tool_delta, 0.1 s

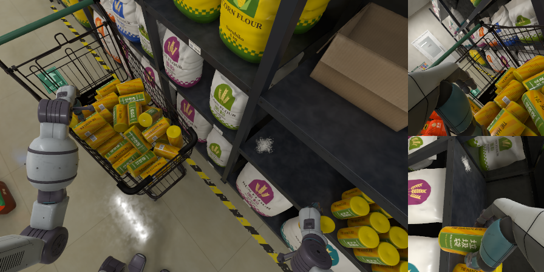R 440 849 65, 66 75 -3, 5 0 100, 51, tips 23 21 153, 30 93 154, 5 91 155. L -536 772 537, -17 97 20, 38 25 -89, 96, tips 21 1 153, 30 -116 155, 6 -116 154. Base. Camera 1675, 1 89 46, 100 -2 0

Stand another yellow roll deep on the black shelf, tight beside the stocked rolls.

R476500542501499500485t500523496i499486498m500493498 L497500513484508480500t500500500i500500500m500500500 B500500500
